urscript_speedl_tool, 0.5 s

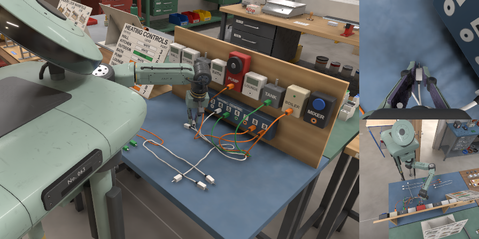R 94 684 1115, -4 97 25, 99 0 17, 14. Base. Camera 1558, 3 52 85, 100 -5 0

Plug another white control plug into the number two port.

speedl(in_tool([0.002, -0.001, 0.000, 0.00, 0.00, -0.01]), a=5)
rq_move(204)
set_base([0.000, 0.000, 0.000])
